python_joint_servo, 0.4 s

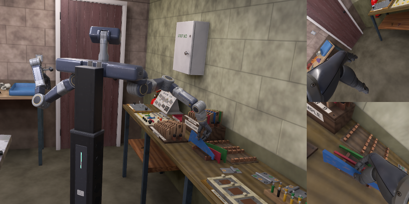R joints 20 89 111 87 -66 -64 -67, 333 -575 95, -10 25 -96, 65 -71 -26, 4, tips 15 38 124, 24 57 125, 7 58 126, -9 40 58, -21 40 53. L joints 107 60 -29 91 66 -109 -28, 221 610 289, -1 0 -100, -97 -26 1, 96, tips 15 12 123, 21 -106 124, 4 -106 125, -13 -107 122, -28 -104 102. Torso joints 670. Base. Camera -1428 -887 710, 91 34 -22, 37 -93 7
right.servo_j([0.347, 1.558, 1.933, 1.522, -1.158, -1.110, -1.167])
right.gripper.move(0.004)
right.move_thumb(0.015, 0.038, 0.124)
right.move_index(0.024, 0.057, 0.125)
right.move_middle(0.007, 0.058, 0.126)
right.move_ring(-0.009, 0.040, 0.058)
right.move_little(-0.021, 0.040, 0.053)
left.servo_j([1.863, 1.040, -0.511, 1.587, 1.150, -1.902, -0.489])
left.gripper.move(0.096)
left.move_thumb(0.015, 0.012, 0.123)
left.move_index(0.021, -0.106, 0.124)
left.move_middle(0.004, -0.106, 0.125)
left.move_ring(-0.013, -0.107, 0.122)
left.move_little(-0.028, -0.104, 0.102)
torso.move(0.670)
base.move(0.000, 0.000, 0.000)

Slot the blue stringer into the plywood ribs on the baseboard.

right.servo_j([0.294, 1.681, 1.845, 1.599, -1.263, -1.278, -1.327])
right.gripper.move(0.000)
right.move_thumb(0.017, 0.053, 0.118)
right.move_index(0.022, 0.050, 0.123)
right.move_middle(0.006, 0.049, 0.121)
right.move_ring(-0.010, 0.041, 0.057)
right.move_little(-0.021, 0.041, 0.052)
